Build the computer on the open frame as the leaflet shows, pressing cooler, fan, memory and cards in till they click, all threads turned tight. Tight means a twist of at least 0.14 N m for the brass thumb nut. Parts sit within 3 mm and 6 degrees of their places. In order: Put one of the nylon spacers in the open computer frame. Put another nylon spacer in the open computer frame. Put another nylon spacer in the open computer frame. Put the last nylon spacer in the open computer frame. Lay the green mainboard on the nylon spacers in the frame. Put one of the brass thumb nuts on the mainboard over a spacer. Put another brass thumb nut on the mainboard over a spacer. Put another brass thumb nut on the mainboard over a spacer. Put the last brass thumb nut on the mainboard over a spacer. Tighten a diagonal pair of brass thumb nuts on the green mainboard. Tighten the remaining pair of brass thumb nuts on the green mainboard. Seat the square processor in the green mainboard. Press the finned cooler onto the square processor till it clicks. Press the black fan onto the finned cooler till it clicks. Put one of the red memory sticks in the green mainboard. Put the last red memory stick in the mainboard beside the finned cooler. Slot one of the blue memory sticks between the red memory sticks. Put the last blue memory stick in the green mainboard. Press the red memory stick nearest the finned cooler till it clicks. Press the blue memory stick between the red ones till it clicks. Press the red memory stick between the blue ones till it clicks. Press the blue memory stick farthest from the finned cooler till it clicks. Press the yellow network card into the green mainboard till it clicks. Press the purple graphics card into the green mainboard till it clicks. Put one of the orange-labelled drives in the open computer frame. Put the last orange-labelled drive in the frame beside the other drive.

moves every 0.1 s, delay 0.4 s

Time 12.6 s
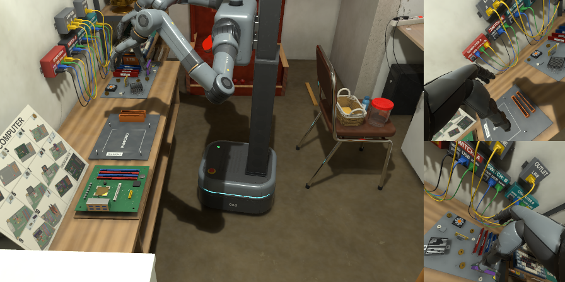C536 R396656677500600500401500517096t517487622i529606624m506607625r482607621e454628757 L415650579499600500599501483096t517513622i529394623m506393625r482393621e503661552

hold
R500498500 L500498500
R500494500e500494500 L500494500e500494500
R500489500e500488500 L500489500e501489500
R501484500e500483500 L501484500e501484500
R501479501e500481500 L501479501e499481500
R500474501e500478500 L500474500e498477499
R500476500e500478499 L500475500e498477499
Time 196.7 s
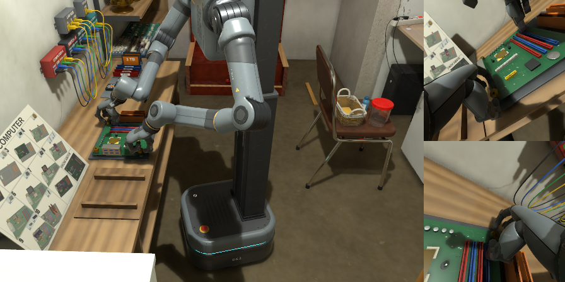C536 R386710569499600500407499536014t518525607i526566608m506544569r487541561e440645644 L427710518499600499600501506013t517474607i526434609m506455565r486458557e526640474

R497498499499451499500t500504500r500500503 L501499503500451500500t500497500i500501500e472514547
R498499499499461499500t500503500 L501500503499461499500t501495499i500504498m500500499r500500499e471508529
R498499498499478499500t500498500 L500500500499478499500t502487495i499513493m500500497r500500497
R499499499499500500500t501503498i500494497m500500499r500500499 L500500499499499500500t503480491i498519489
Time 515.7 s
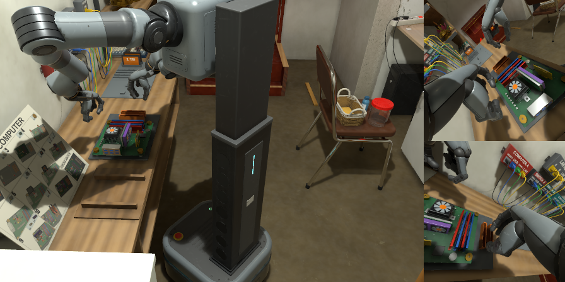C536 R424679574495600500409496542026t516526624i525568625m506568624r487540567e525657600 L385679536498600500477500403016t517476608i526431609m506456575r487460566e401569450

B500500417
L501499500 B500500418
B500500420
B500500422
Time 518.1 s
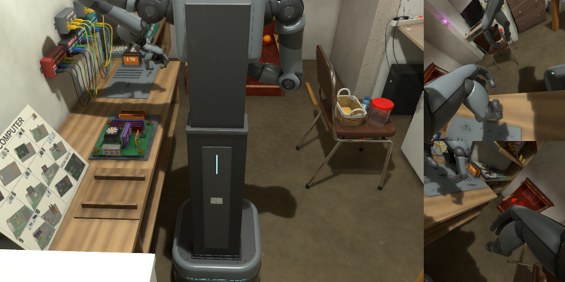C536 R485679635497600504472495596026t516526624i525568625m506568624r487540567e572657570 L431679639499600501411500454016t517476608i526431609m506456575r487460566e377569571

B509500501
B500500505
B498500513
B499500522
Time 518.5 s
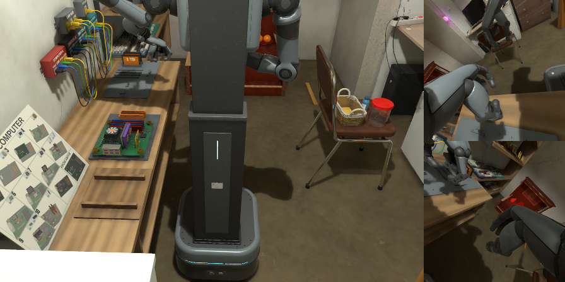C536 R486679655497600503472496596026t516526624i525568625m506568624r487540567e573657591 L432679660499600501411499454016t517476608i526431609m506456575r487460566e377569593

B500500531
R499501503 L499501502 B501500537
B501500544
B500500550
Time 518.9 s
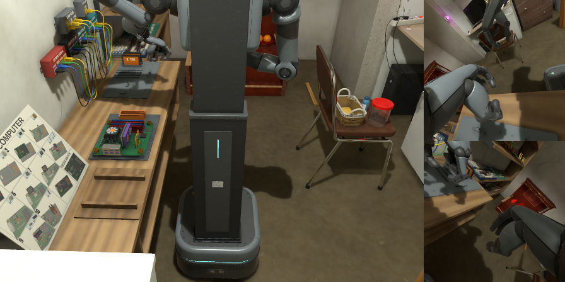C536 R484679654497600504470495595026t516526624i525568625m506568624r487540567e572657594 L430678658499600501412500452016t517476608i526431609m506456575r487460566e377569594

B500500557
R500499498500499500500 B500500562
L499500500 B500500567
L499500500500499500500 B500500573
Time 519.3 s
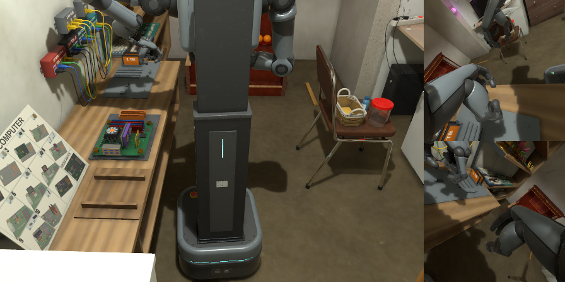C536 R473679653496600503459496591026t516526624i525568625m506568624r487540567e569657602 L419679650499600501418499442016t517476608i526431609m506456575r487460566e375569580

B500500577
R499500499 B500500580
B500500582
R500500500 B500500585
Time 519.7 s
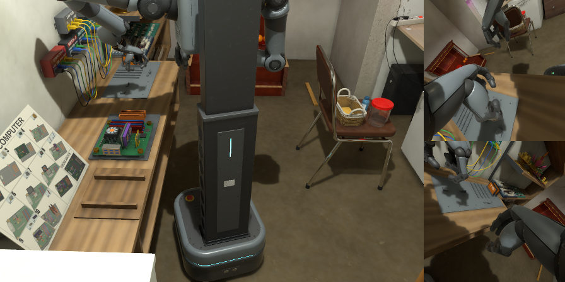C536 R458679645496600502442496581026t516526624i525568625m506568624r487540567e562657613 L405679632498600501431499428016t517476608i526431609m506456575r487460566e375569557

B500500584
B500500585
B500500585
B500500584
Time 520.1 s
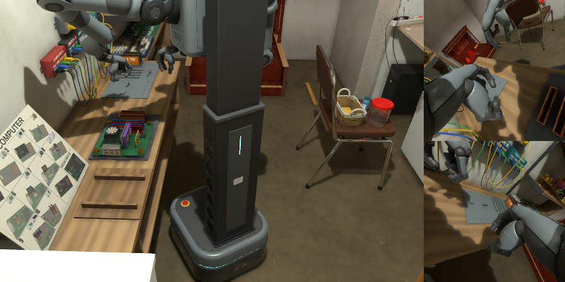C536 R440679632496600501424496565026t516526624i525568625m506568624r487540567e549657626 L392679606498600500451500413016t517476608i526431609m506456575r487460566e381568527

B500500580
B500500578
B500500574
B500500570
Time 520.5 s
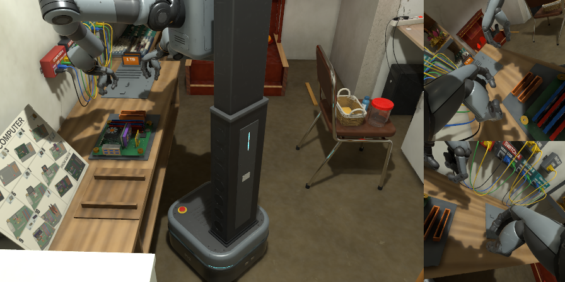C536 R426679615495600500410496544026t516526624i525568625m506568624r487540567e533657636 L386679578498600500474500403016t517476608i526431609m506456575r487460566e395568498

B500500565
B500500559
L500500501 B500500552
B500500545
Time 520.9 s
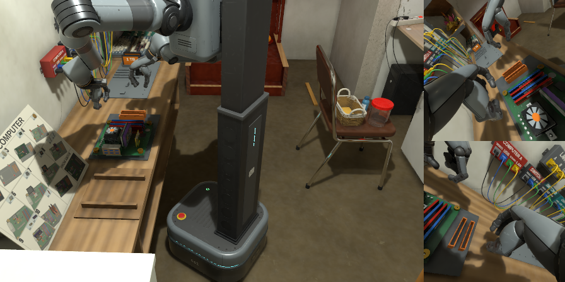C536 R417679596495600499403496523026t516526624i525568625m506568624r487540567e516657641 L387679551498600500496500400016t517476608i526431609m506456575r487460566e414568475

B500500538
R500500501 B500500531
L500500501 B500500524
R500500501 B500500516
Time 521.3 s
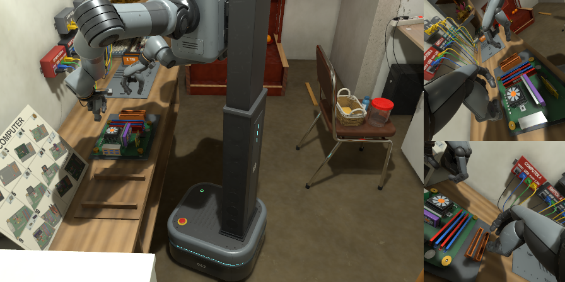C536 R414679581496600498400496506026t516526624i525568625m506568624r487540567e503657642 L391679532498600499514500401016t517476608i526431609m506456575r487460566e432568460

R500500502500501500500 L500500501500501500500 B500500508
hold
hold
hold
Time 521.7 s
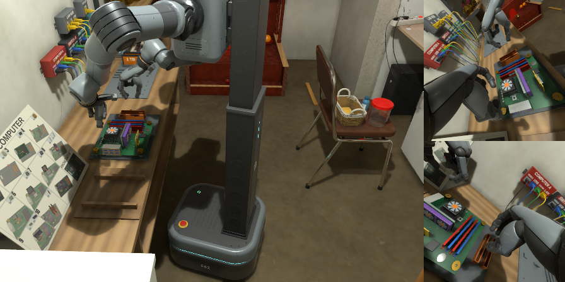C536 R413679573496600498400496497026t516526624i525568625m506568624r487540567e495657642 L395679522498600499522500403016t517476608i526431609m506456575r487460566e443569454

hold
R500500501t501502500
R499500506500502500500t501505499i500498500m500499500
R497501514500504500500t502514496i499493498m500494498r500500498
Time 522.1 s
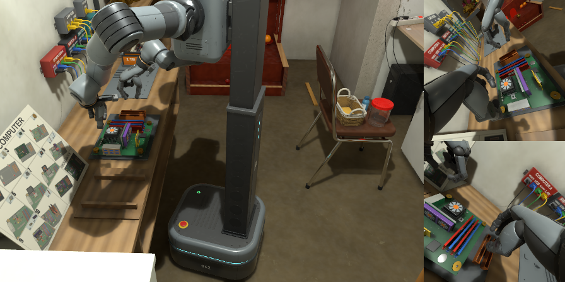C536 R413679573496600498400496497026t516526624i525568625m506568624r487540567e495657642 L395679521498600499522500403016t517476608i526431609m506456575r487460566e444569453

R495502526500507501500t500504499i500498500m500499500r500500501
R493502538499511501500t501511497i500495499m500495498r500500498
R491502546499513501500t499494502i500502501m500501501r500500501
R490503550499514502500t499493502
R490503552500515502500e514494517
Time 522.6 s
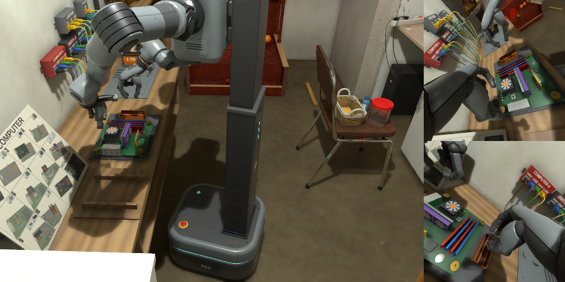C536 R412679576496600498400496500018t517531623i525565624m506566624r487540566e496657643 L395679521498600499522500402016t517476608i526431609m506456575r487460566e444569453

R490504552500515501500e511494515
R490503551500514501500e510495512
R490503551499515502500e510496510
R490503551499515502500e508496508
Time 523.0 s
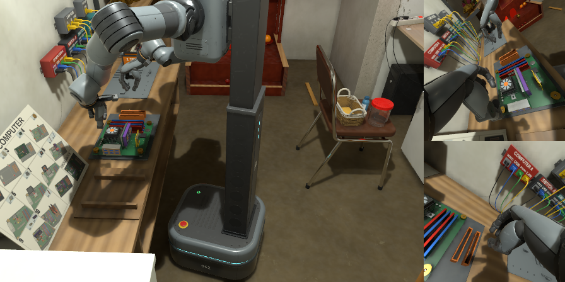C536 R408680594493600497402494518016t517532623i525564624m506564624r487540566e502656648 L395679522498600499522500402016t517476608i526431609m506456575r487460566e444569453

R490503551500515501500e506496507
R490503551500515501500e503496506
R490503551500515502500e501497506
R490503552500515502500
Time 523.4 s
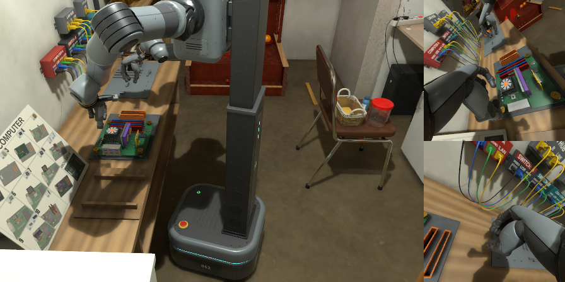C536 R404681617491600498408492539020t516529624i525565625m506565624r487540567e507653654 L395679522498600499522500402016t517476608i526431609m506456575r487460566e444569453

R490503551500514501500
R490503551500514501500
R490503551500515502500
R489503552500515502500e490498506
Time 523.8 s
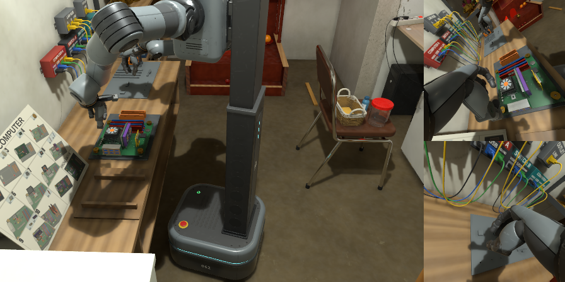C536 R400683639489599499419491558020t516529624i525565625m506565624r487540567e509652657 L395679522498600499522500403016t517476608i526431609m506456575r487460566e444569453

R490503551499515501500e487497507
R490502552499515502500e485497506
R490503551500515502500e484497505
R490503551500515501500e481496506
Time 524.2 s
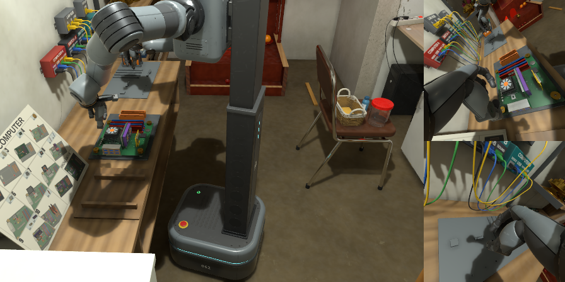C536 R395684661486599501434490575020t516529624i525565625m506565624r487540567e507651658 L395679522498600499522500402016t517476608i526431609m506456575r487460566e444569453

R489502552500515501500
R489502551500515502500
R490503550500514502500
R490503551500514502500
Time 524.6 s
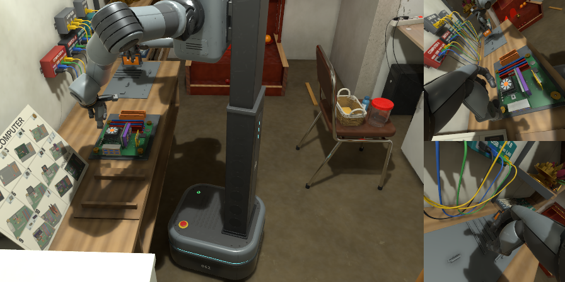C536 R391685684485599502452491587020t516529624i525565625m506565624r487540567e500650661 L395679522498600499522500402016t517476608i526431609m506456575r487460566e444569453

R490502551500514501500
R491502547500514501500
R492501542500512502500e473485509
R494501531500509501500
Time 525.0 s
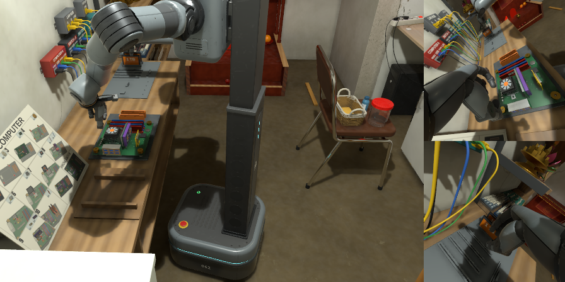C536 R386687706484599505473491596020t516529624i525565625m506565624r487540567e490647664 L395679522498600499522500403016t517476608i526431609m506456575r487460566e444569453

R497500519501505500500
R499500508501502500500
hold
hold
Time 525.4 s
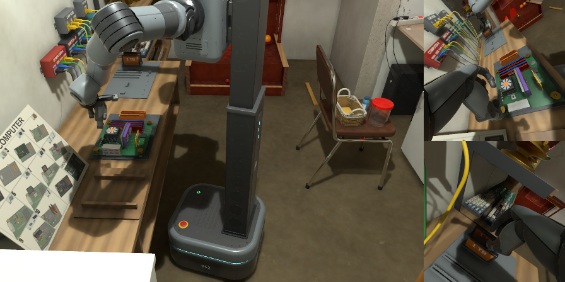C536 R382688726483598507493492599020t516529624i525565625m506565624r487540567e478642667 L395679522498600499522500402016t517476608i526431609m506456575r487460566e444569453

hold
hold
hold
R499500499
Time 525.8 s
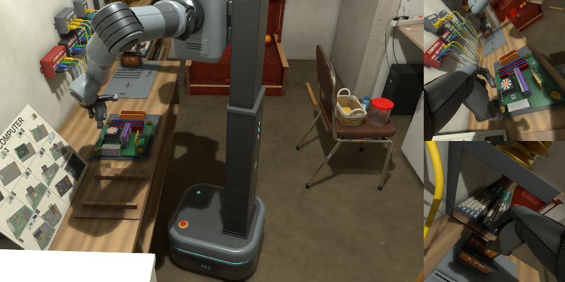C536 R381688732483598508498492600020t516529624i525565625m506565624r487540567e474640668 L395679521498600499522500402016t517476608i526431609m506456575r487460566e444569453

hold
R499500499
hold
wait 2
R500506499
